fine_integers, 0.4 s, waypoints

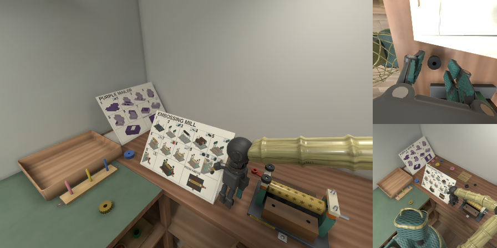R 584 135 39, -1 0 -100, 96 -29 -1, 56. Base. Camera 127 49 598, 74 48 -47, 55 -84 0
58370,13513,3864,-25185,-18726,89,5642,0,0,0

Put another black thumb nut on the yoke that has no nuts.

58293,13541,1965,-25316,-18550,63,5644,0,0,3
